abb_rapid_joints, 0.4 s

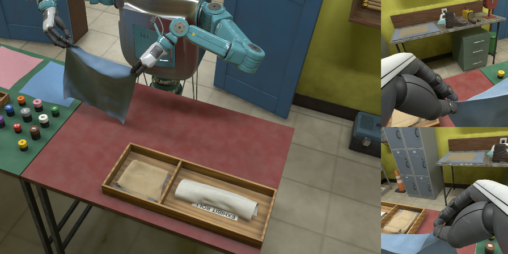R joints 102 67 -61 116 96 -58 69, 518 -174 1123, -1 74 -67, 100 1 0, 0, tips 15 44 123, 21 54 125, 4 54 125. L joints 100 48 -65 126 67 -73 93, 508 80 1064, 7 -56 -82, -100 -4 -5, 0, tips 15 -39 125, 23 -50 126, 5 -49 126. Torso joints 210. Base. Camera 1621 640 2025, -68 -20 -70, -34 94 6
T_ROB_R: MoveAbsJ [102.0,66.8,-61.5,115.9,96.0,-58.3,69.0], vmax, fine, tool0;
T_ROB_R: g_MoveTo 0.0;
T_ROB_R: Set_thumb [15.4,44.0,122.7];
T_ROB_R: Set_index [20.7,54.3,124.9];
T_ROB_R: Set_middle [3.7,53.7,124.6];
T_ROB_L: MoveAbsJ [100.1,48.4,-64.7,126.5,66.5,-73.1,92.5], vmax, fine, tool0;
T_ROB_L: g_MoveTo 0.0;
T_ROB_L: Set_thumb [15.1,-39.0,125.2];
T_ROB_L: Set_index [23.0,-50.2,125.6];
T_ROB_L: Set_middle [4.8,-48.6,125.8];
Set_torso [210.3];
Set_base [0.0,0.0,0.0];

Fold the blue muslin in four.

T_ROB_R: MoveAbsJ [94.8,73.8,-60.6,119.4,103.5,-51.8,58.4], vmax, fine, tool0;
T_ROB_R: Set_thumb [16.6,53.8,119.0];
T_ROB_R: Set_index [20.8,44.8,121.1];
T_ROB_R: Set_middle [4.1,51.2,123.3];
T_ROB_L: MoveAbsJ [106.6,43.3,-64.8,122.4,74.9,-81.1,85.5], vmax, fine, tool0;
T_ROB_L: Set_thumb [16.9,-57.6,117.6];
T_ROB_L: Set_index [19.9,-37.3,119.9];
T_ROB_L: Set_middle [4.9,-42.3,122.4];
Set_base [0.0,-0.2,0.0];
